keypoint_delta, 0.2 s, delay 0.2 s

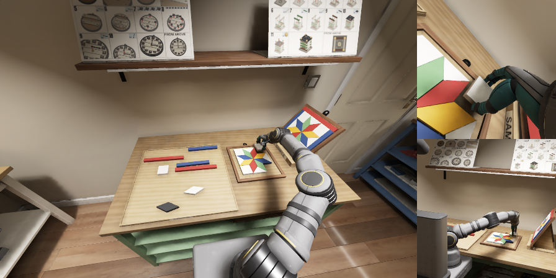R 331 599 649, -1 100 5, -12 -5 99, 51, tips 13 8 105, 20 72 105, 6 72 105. Base. Camera 645, 0 64 77, 100 0 0

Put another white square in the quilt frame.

R497517504500498515501500485t500510500i500495500m500494499
